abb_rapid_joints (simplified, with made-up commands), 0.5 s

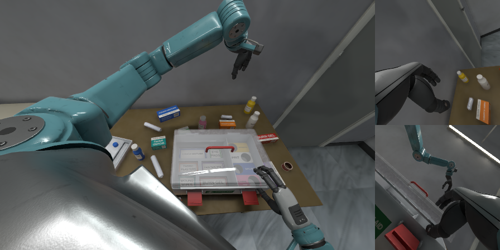R joints 7 50 -44 122 13 6 19, 380 -68 141, 47 64 -61, 35 50 79, 57, tips 14 15 123, 21 87 125, 4 87 125. L joints 85 32 -56 89 46 -84 42, 641 186 344, 13 -1 -99, -99 3 -13, 52, tips 15 -13 124, 21 -81 125, 4 -81 126. Torso joints 304. Base. Camera 129 47 594, 50 40 -77, 62 -79 0
T_ROB_R: MoveAbsJ [6.6,50.1,-43.6,122.2,13.3,6.2,19.2], v10, fine, tool0;
T_ROB_R: g_MoveTo 56.8;
T_ROB_R: Set_thumb [14.3,15.3,123.1];
T_ROB_R: Set_index [20.9,86.9,125.1];
T_ROB_R: Set_middle [4.2,87.3,125.4];
T_ROB_L: MoveAbsJ [85.5,32.4,-56.1,88.6,46.2,-84.3,42.4], v10, fine, tool0;
T_ROB_L: g_MoveTo 52.4;
T_ROB_L: Set_thumb [14.8,-13.3,124.2];
T_ROB_L: Set_index [21.1,-80.8,125.5];
T_ROB_L: Set_middle [4.2,-80.6,125.5];
Set_torso [303.6];
Set_base [0.0,0.0,0.0];

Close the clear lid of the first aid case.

T_ROB_R: MoveAbsJ [-1.3,57.2,-31.9,130.8,18.5,-1.6,22.1], v100, fine, tool0;
T_ROB_R: g_MoveTo 67.4;
T_ROB_R: Set_thumb [15.3,5.3,124.1];
T_ROB_R: Set_index [20.8,86.8,125.1];
T_ROB_R: Set_middle [4.1,87.6,125.3];
T_ROB_L: MoveAbsJ [77.1,31.4,-61.4,84.7,33.1,-86.1,62.1], v300, fine, tool0;
T_ROB_L: g_MoveTo 52.8;
T_ROB_L: Set_index [21.0,-81.2,125.5];
T_ROB_L: Set_middle [4.2,-80.9,124.9];
Set_torso [302.8];
Set_base [0.1,-0.2,0.0];
